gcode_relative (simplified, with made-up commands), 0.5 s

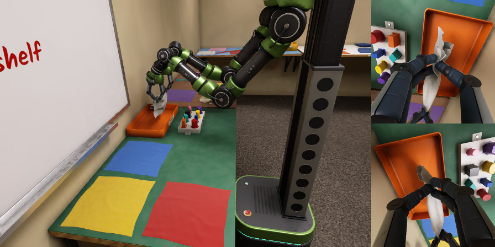R 667 -62 193, 1 0 -100, -100 7 -1, 0, tips 0 -10 144, 12 4 146, -12 2 146. L 666 103 189, 0 0 -100, 100 9 0, 0, tips 0 12 144, 12 -1 146, -12 -2 146. Base. Camera 251 1169 614, 22 -86 -46, -97 -22 -6

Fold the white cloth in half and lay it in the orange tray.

T1 G91 G1 X0.0 Y-1.4 Z-0.1
T2 G91 G1 X0.0 Y-1.4 Z0.1 A0.0 B0.0 C0.0 S0.3
